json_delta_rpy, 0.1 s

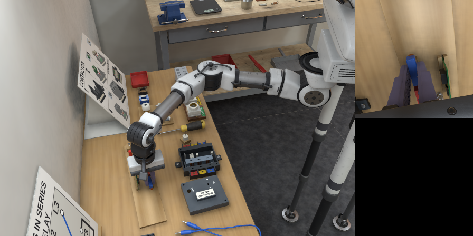R 765 327 36, -1 0 -100, 90 44 -1, 11. Base. Camera 498 966 926, 17 -72 -67, -98 -18 -6

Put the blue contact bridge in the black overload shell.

{"arm": {"position": {"x": 0.0, "y": 0.1, "z": 1.0}, "grip": 0.00}}
